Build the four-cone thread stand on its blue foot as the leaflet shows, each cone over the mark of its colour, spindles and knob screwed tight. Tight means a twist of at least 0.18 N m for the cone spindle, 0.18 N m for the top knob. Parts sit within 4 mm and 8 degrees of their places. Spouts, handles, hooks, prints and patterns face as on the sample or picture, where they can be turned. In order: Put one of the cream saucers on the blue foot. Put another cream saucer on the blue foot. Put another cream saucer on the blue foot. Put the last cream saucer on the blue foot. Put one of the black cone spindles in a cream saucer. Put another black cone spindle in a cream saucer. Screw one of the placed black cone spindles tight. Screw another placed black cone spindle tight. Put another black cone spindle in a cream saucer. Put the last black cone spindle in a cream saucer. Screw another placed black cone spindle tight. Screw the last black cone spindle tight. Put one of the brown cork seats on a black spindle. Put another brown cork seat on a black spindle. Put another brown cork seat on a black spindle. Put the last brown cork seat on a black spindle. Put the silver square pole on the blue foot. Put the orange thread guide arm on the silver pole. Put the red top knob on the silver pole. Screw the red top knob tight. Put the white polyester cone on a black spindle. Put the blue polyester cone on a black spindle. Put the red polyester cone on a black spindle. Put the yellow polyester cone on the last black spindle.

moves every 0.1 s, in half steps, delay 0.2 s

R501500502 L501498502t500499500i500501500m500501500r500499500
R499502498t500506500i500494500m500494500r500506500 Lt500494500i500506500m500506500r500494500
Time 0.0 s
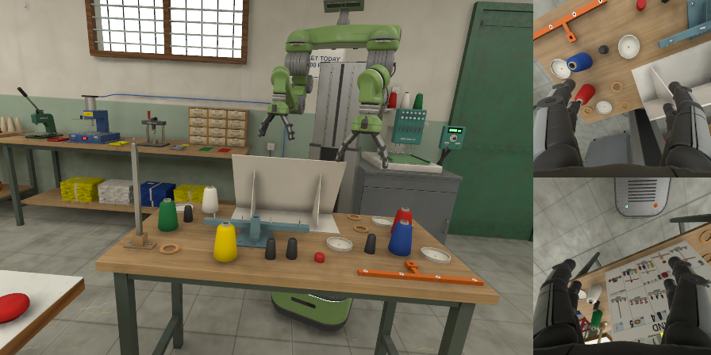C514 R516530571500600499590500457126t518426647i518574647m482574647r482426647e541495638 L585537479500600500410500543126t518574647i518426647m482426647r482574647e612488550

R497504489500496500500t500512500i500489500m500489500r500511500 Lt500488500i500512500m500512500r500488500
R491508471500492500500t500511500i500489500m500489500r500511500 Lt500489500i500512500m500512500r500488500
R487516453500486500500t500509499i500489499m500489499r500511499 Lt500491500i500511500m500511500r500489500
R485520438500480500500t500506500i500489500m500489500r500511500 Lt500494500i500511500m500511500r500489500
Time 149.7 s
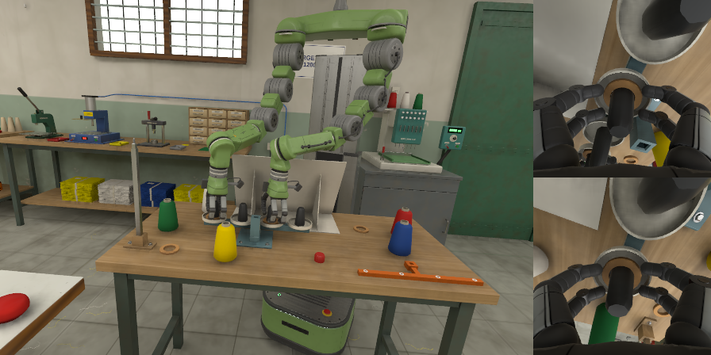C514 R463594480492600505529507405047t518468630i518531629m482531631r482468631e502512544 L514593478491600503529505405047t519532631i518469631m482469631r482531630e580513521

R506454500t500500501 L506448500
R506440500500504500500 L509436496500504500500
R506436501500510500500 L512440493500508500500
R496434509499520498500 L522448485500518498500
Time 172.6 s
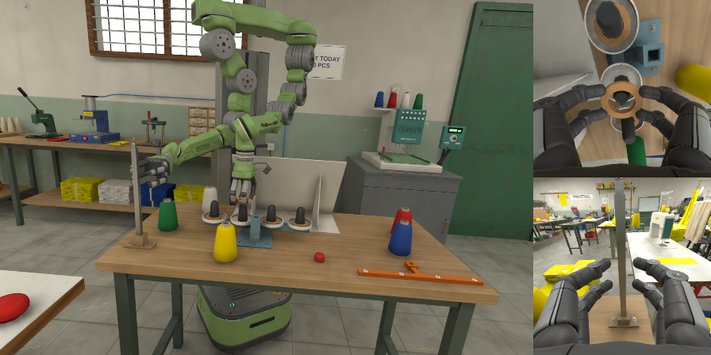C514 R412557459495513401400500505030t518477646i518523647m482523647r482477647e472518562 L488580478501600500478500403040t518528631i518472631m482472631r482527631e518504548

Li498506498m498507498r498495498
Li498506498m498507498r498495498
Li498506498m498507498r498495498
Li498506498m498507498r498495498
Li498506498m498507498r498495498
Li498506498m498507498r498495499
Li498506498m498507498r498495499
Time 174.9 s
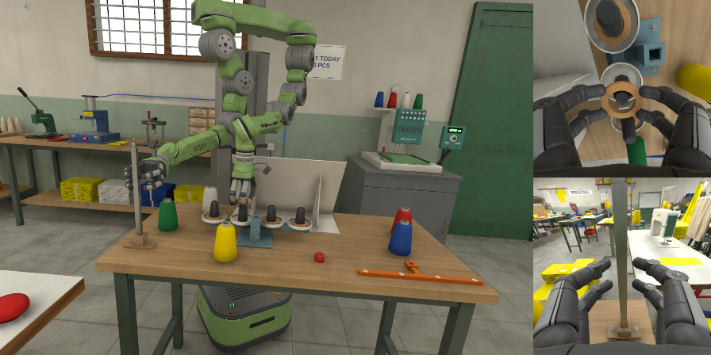C514 R412557449495514401400500505030t518477646i518523647m482523647r482477647e465519561 L488580479501600500478500403040t518528631i518472631m482472631r482527631e518505549

Li498506498m498507498r498495498
Li498506498m498507498r498495499
Li498506498m498507498r498495499
R500498502498500500500t500504500i500494500m500495500r500505500 L500502502i498506498m498507498r498495499
L500510502i498506498m498507498r498495498
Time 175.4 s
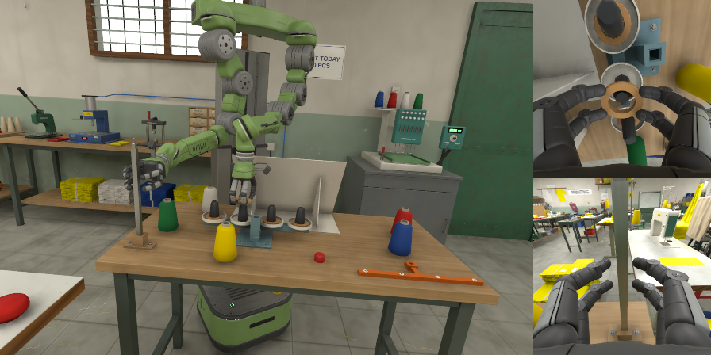C514 R412557448495514401400500505030t518477646i518523647m482523647r482477647e465519561 L488580479501600500478500403040t518528631i518472631m482472631r482527631e518505549

Rt500504500i500494500m500495500r500505500 L501518502501498502500i498506498m498507498r498495498
Rt500504500i500494500m500495500r500505500 L501524502i498506498m498507498r498495498
Rt500504500i500494500m500495500r500505500 L501530502i498506498m498507498r498495498
Rt500504500i500494500m500495500r500505500 L500532502i498506498m498507498r498495498
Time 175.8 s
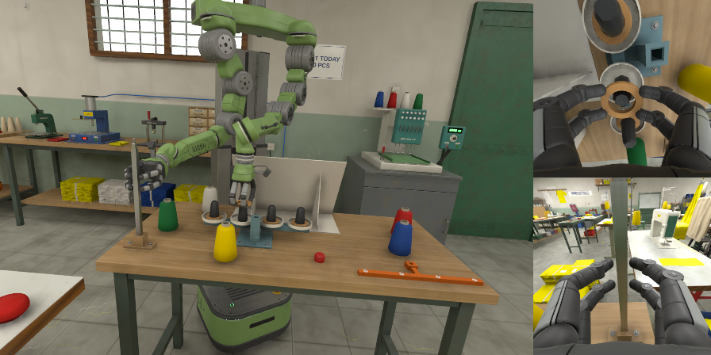C514 R412557448495514401400501505020t518481646i518517647m482518647r482482647e465519561 L488582479500600501478501402040t518528631i518472631m482472631r482527631e518505548

Rt500504500i500494499m500495500r500505500 L500530502i498506498m498507498r498495498
Rt500504500i500499499m500495500r500501500 L501530504i498506498m498507498r498495498
Rt500502499i500494498m500496498r500505498 L501526502i498506498m498507498r498495498
Rt500508497i500485494m500487494r500514494 L501520502498500500500i498506498m498507498r498495499
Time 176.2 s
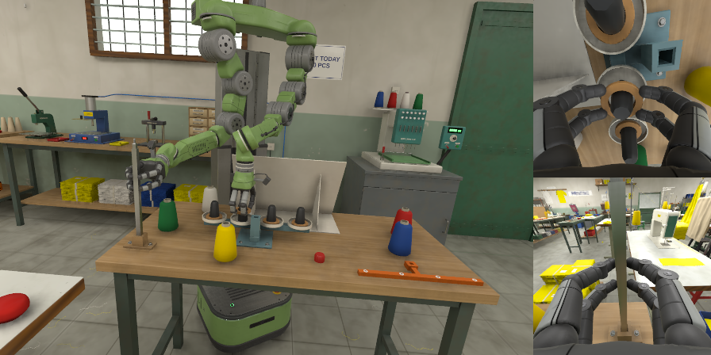C514 R412557448495514401400501505011t518486647i518513647m482513647r482486647e465519561 L488590479500600501479501402040t518528631i518472631m482472631r482527631e517505546

Rt500514493i500476489m500479489r500523489 L501512502i498506498m498507498r498495499
Rt500516492i500475487m500476488r500526487 L501510504i498506498m498507498r498495499
R501498504t500516492 L500504502i498506498m498507498r498495498
Rm500477489r500524488 L500502502i498506498m498507498r498495498
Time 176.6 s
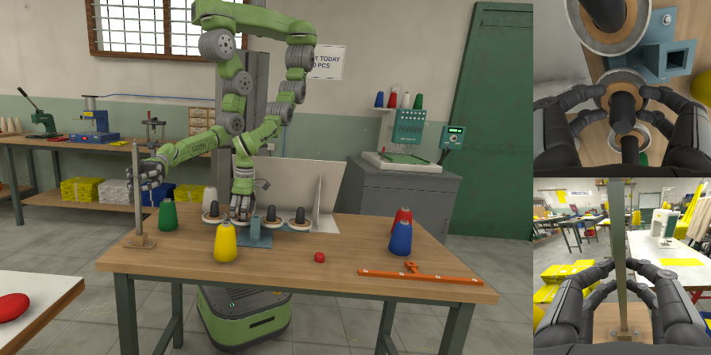C514 R412557448495514401400501505008t518487646i518511647m482512646r482487646e465519561 L488594479500600501479501402040t518528631i518472631m482472631r482527631e517505546

Li498506498m498507498r498495498
Li498506498m498507498r498495498
Li498506498m498507498r498495498
L501498502t500497499i499503499m499503499r499497499
Lt500500501i500501500m500501500r500500501
Lt500501500i500499500m500499500r500501500
Lt500502500i500498500m500498500r500502500
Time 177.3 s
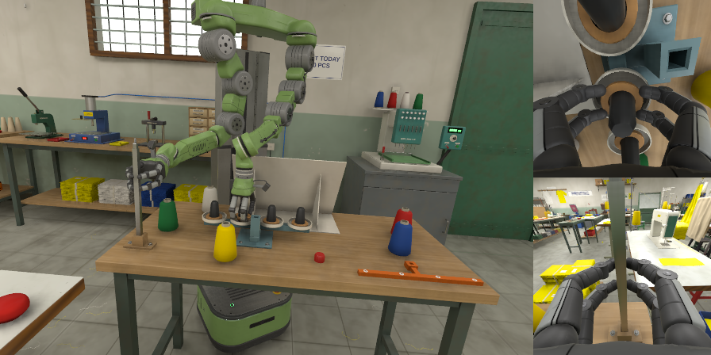C514 R412557448495513401400501505008t518487646i518511646m482512646r482487646e465519561 L488594479500600500479500402040t518528631i518472631m482472631r482527631e517505546

Lt500503499i500497500m500497500r500502499
Lr500502500
Lr500502500
hold
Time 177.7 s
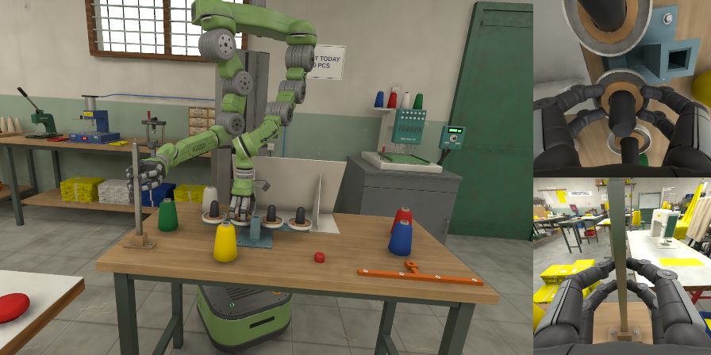C514 R412557448495513401400501505008t518487646i518511646m482512646r482487646e465519561 L488594479500600500479500402045t518531631i518470631m482469631r482530631e517505546

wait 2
R501492502 L501496502
R501484502 L501490502
R500468502 L501482502
R501452502 L500470502
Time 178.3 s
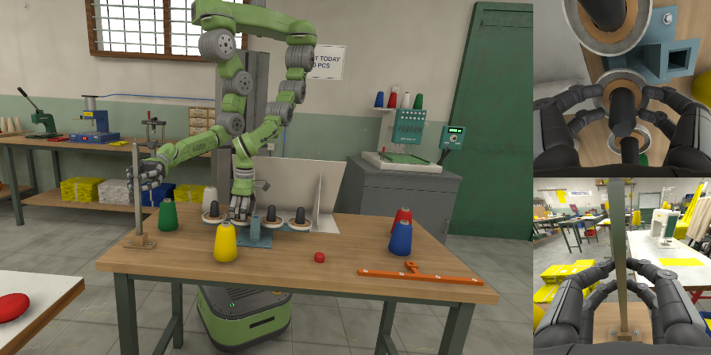C514 R412556448495514401400501505008t518487646i518511646m482512646r482487646e465519561 L488594479500600500479500402047t518532630i518469631m482468631r482531631e517506546

R503442505500498500500 L501462504
R509444506500494500500 L500454502
R518450509500484500500 L503452503
R534458513500472500500 L504452501
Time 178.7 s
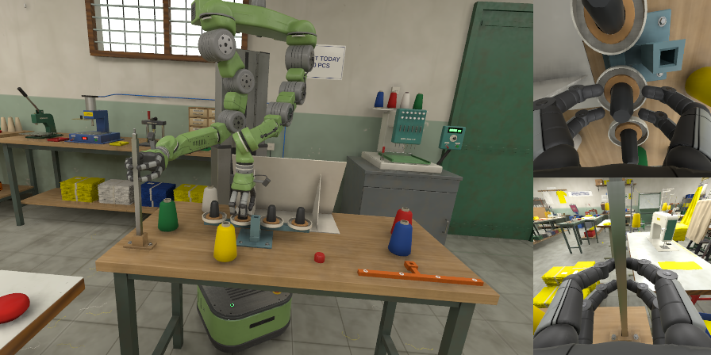C514 R412547448496514401400501504008t518487646i518511646m482512646r482487646e467516563 L488588479500600500479500402047t518532630i518469631m482468631r482531631e518506548

R549460517498458501500 L511456499500496500500
R567462521498444500500 L522458495500490500500
R585462524498434500500 L537460493502486500500
R602462522500426500500 L550464490500486500500
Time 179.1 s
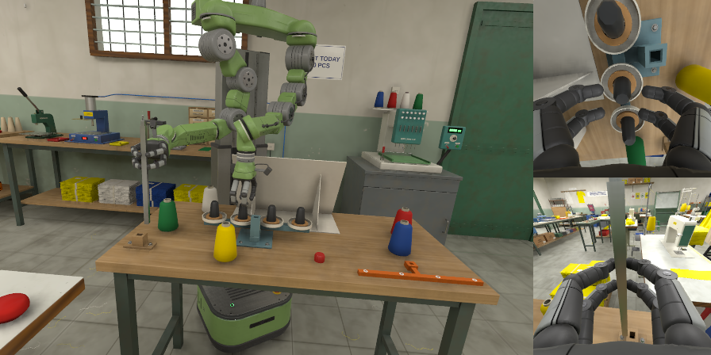C514 R419540450514514402401500486008t518487646i518511646m482512646r482487646e467515561 L489579478500600500480500402047t518532630i518469631m482468631r482531631e519505549

R613466518500422500500 L565470490500484500500
R618472516500422500500 L577478489500484498500
R622478515498424500500 L585484489502484499500
R625484513498424500500 L590488486500484500500
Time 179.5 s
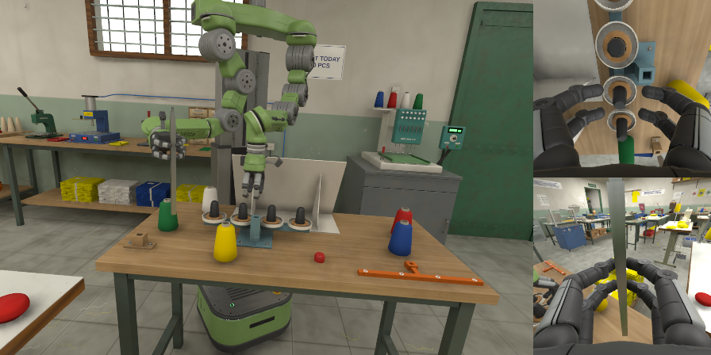C514 R439533454558514420419500442008t518487646i518511646m482512646r482487646e461516556 L499572476499600500490500401047t518532630i518469631m482468631r482531631e523505550

R627492514498428500500 L591492484500482500500
R626498516500436500500 L586496485500482500500
R625504519500448500500 L576498484500484498500
R618508522500458500500 L567498488500486498500
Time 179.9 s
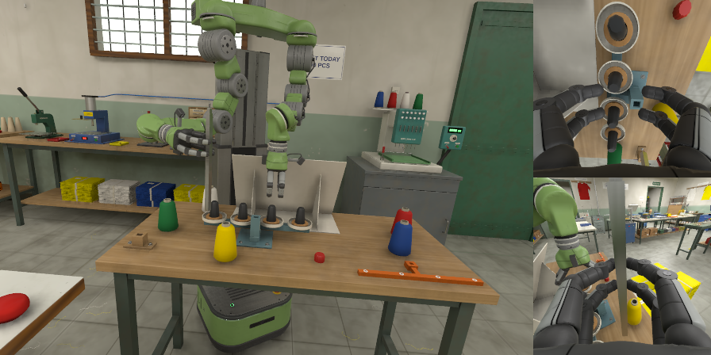C514 R469530458592514463463500407008t518487646i518511646m482512646r482487646e451517546 L519569472499600500503500400047t518532630i518469631m482468631r482531631e532504548

R602508522498470500500 L556496492499488498500
R584508519498478500500 L545496495498490500500
R564506516498484500500 L532498496500492500500
R543504511500490500500 L519498497
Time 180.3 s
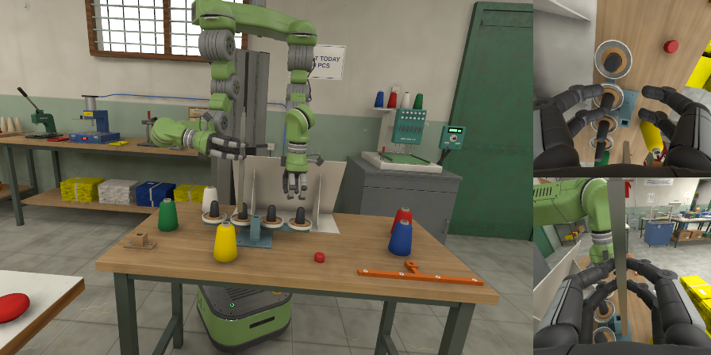C514 R491532463598514489489500401008t518487646i518511646m482512646r482487646e451517544 L532569470500600500513500401047t518532630i518469631m482468631r482531631e536504547

R521502505 L510498501500498500500
R509500504500498498500 L504498501
R503498505 L501498502
hold
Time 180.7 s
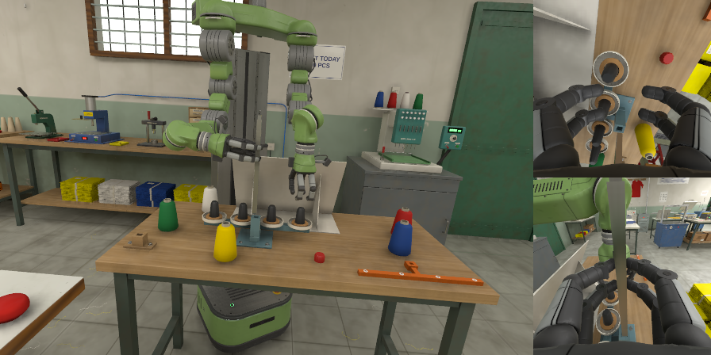C514 R499533464599514495495500400008t518487646i518511646m482512646r482487646e451517543 L536569469499600501516501401047t518532630i518469631m482468631r482531631e537503546

hold
hold
hold
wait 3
R501500502
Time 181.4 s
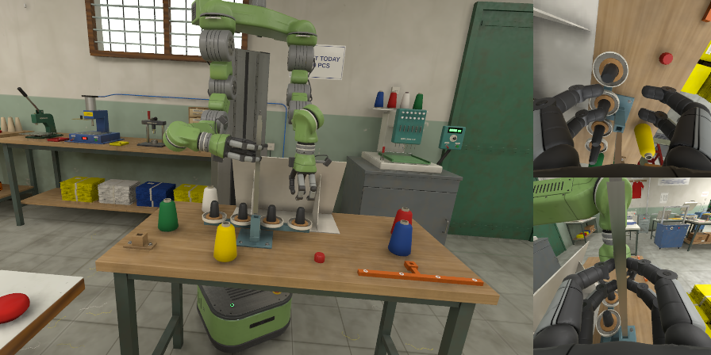C514 R499533465599513495495500400008t518487646i518511646m482512646r482487646e451518543 L536569469500600501516501401047t518532630i518469631m482468631r482531631e537503546

R504502499502500500500
R504504499
R504506499502500500500
R502508500
R502508500
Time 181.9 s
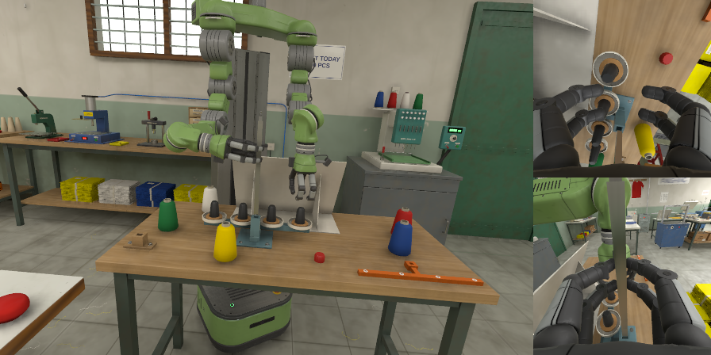C514 R500534464599514496495501400008t518487646i518511646m482512646r482487646e451518543 L536569469500600501516501401047t518532630i518469631m482468631r482531631e537503546

R501508502
R501510502
R501510504
R499510504
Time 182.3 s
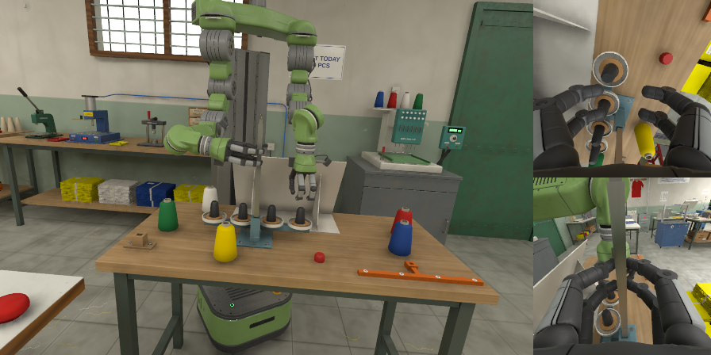C514 R500536464599514496495502400008t518487646i518511646m482512646r482487646e451518542 L536569469500600501516501401047t518532630i518469631m482468631r482531631e537503546

R499510504
R501510502
R501510502
R501508502
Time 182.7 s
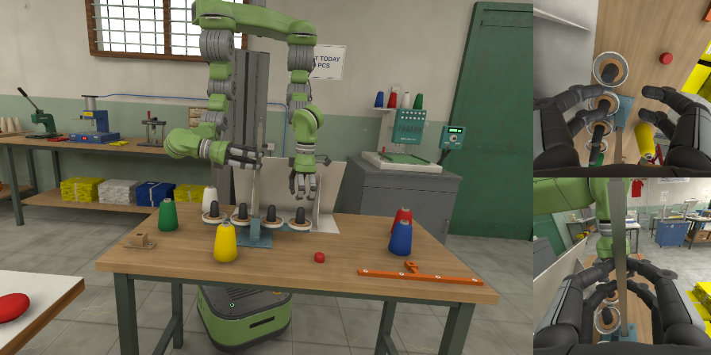C514 R500539464599514496495502400008t518487646i518511646m482512646r482487646e451518542 L536569469500600501516501401047t518532630i518469631m482468631r482531631e537503546

R500508502
R501508502
R501510502
R501510502
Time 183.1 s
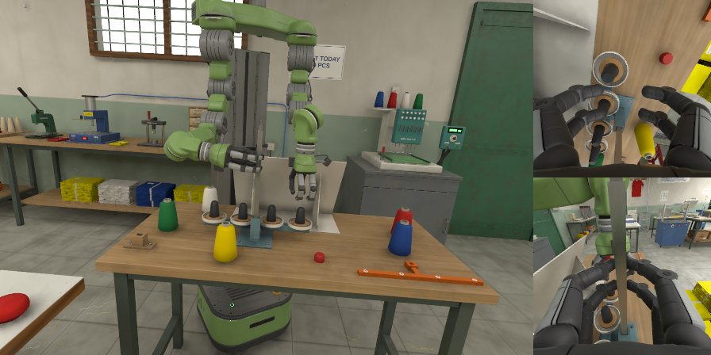C514 R500541464599514496495502400008t518487646i518511646m482511646r482487646e451519542 L536569469500600501516501401047t518532630i518469631m482468631r482531631e537503546

R501510502
R501510504
R501510504
R500510502
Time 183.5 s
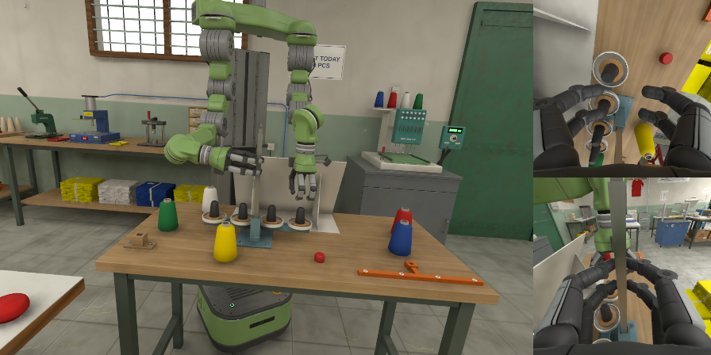C514 R500543464599514496495502400008t518487646i518511646m482511646r482487646e451519541 L536569469500600501516501401047t518532630i518469631m482468631r482531631e537503546

R500510502
R501508502
R501508502
R501510502
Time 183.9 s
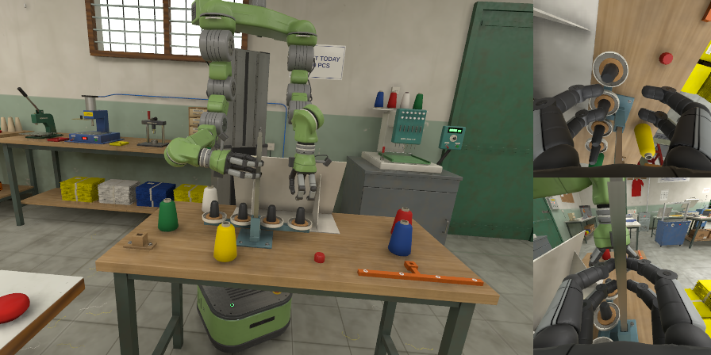C514 R500546464599514496495502400008t518487646i518511646m482511646r482487646e451519541 L536569469500600501516501401047t518532630i518469631m482468631r482531631e537503546

R501510504
R501510504
R501508502
R500510502
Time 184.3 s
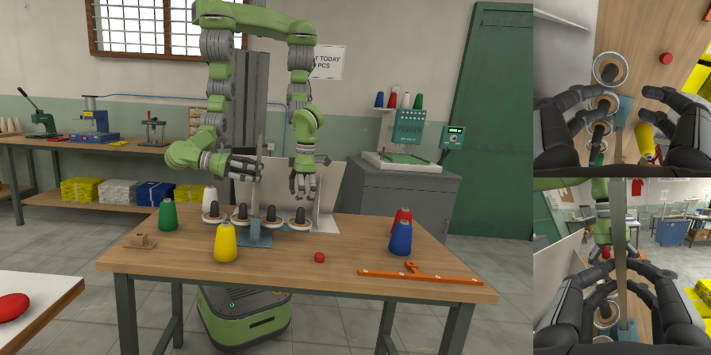C514 R500548464599514496495502400008t518487646i518511646m482512646r482487646e451520540 L536569469500600501516501401047t518532630i518469631m482468631r482531631e537503546

R501510502
R501510502
R501508502
R500508502
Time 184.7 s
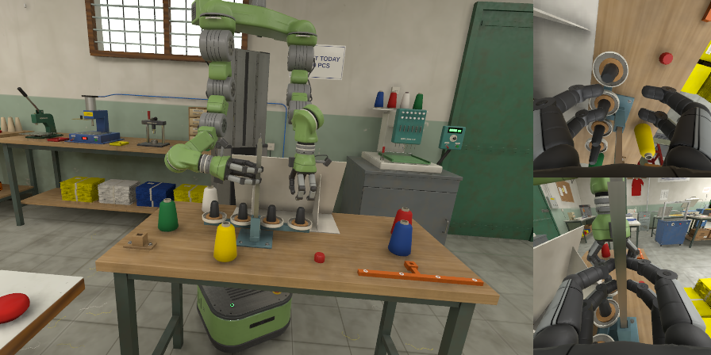C514 R500550464599514496495502400008t518487646i518511646m482511646r482487646e450520540 L536569469500600501516501401047t518532630i518469631m482468631r482531631e537503546

R500506502
hold
hold
Rt500512495i500482492m500483492r500519491
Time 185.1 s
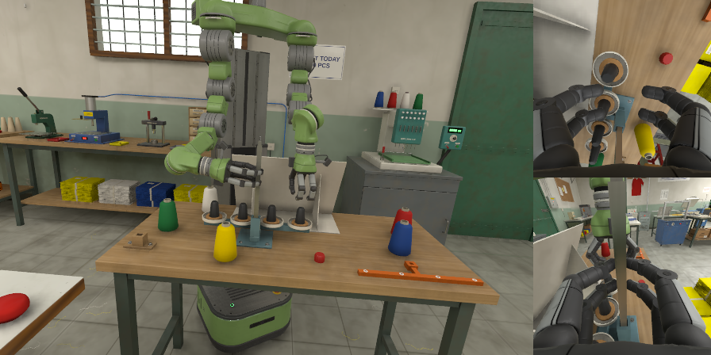C514 R500552464599514496495502400008t518487646i518511646m482511646r482487646e450520539 L536569469500600500516501401047t518532630i518469631m482468631r482531631e537503546

Rt500504499i500494498m500494498r500507498
Rt500499500i500501500m500501500r500499500
Rt500499500i500501500m500501500r500499500
Rt500498500i500501500m500502500r500498500
Rt500498500i500502500m500502500r500498500
Rt500494500i500507500m500507500r500494500
Rt500489500i500514500m500512500r500489500
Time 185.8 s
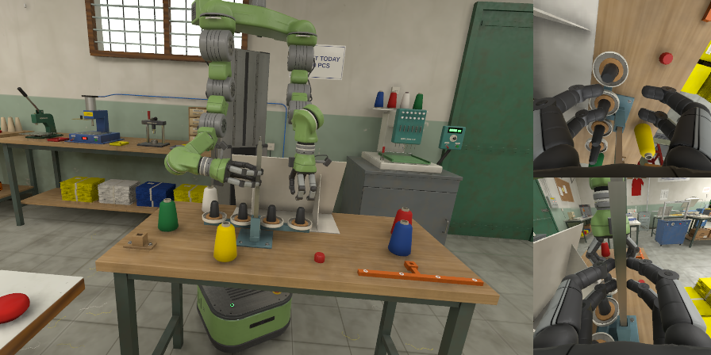C514 R500552464599514496495502400012t518485646i518513647m482514646r482485647e450520539 L536569469500600501516501401047t518532630i518469631m482468631r482531631e537503546

Rt500488500i500514500m500513500r500488500
Rt500492500
hold
hold
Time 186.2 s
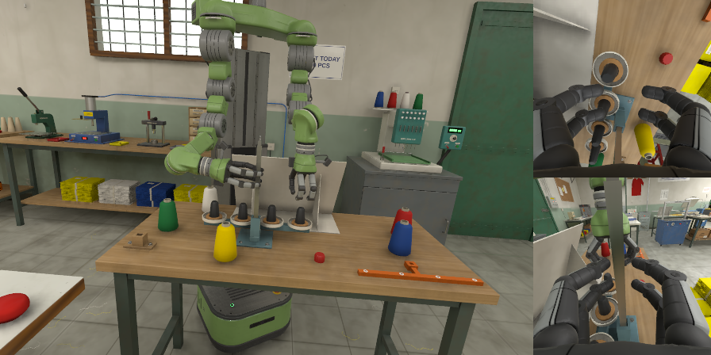C514 R500552463599514496495502400033t518474646i518524647m482524646r482476647e450520539 L536569469500600501516501401047t518532630i518469631m482468631r482531631e537503546

Rm500501500
hold
R499498504
R488498505
